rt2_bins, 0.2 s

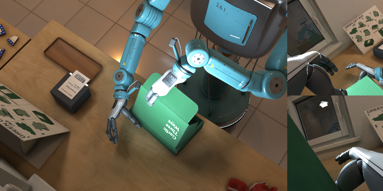R 690 -79 63, 35 84 -41, 93 -26 27, 96, tips 15 -12 123, 21 106 124, 4 106 126. L 566 -31 273, 7 -22 -97, -99 10 -9, 50, tips 15 -15 124, 21 -79 125, 4 -79 125. Base. Camera 992 265 1382, -32 -27 -91, -60 80 -2

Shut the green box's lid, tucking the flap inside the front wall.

0 124 129 128 128 128 128 0 128 128 128 128 128 128 128 128 128 117 129 117 128 128 128 123 128 128 128 128 128 128 128 128 128 128 128 128
